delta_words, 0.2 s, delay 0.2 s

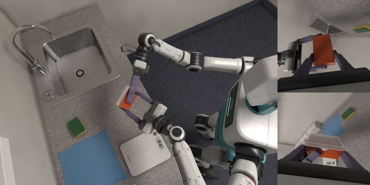R -91 757 334, -33 51 -79, -10 82 57, 120. L -95 739 317, -73 16 66, -55 44 -71, 78. Camera 1003, -6 90 42, 100 7 0

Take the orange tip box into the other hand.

R right 1 near 1 tipaway 0 close 5 L left 1 away 1 tipaway 0 open 34
